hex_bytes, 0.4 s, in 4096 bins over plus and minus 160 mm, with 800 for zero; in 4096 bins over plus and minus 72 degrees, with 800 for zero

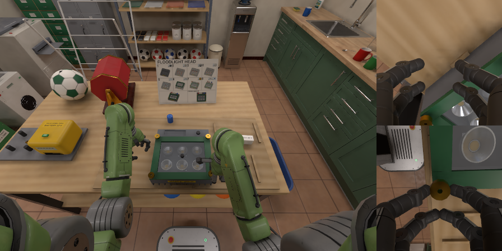R 120 647 246, 0 100 0, 0 0 100, 22, tips 19 -17 146, 18 20 147, -18 6 142, -18 -6 142. L -235 644 355, 0 100 0, 71 0 70, 41, tips 18 28 147, 18 -28 147, -18 -28 146, -18 28 146. Base. Head 0 52. Camera 789, 0 78 62, 100 0 0

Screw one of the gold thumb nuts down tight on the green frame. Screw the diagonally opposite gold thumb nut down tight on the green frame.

7F87F786C800800800F267FF7DC80E80082A8108008378128007D7808800800800800800800ACB800800800800800800800800800800800800800800800800800
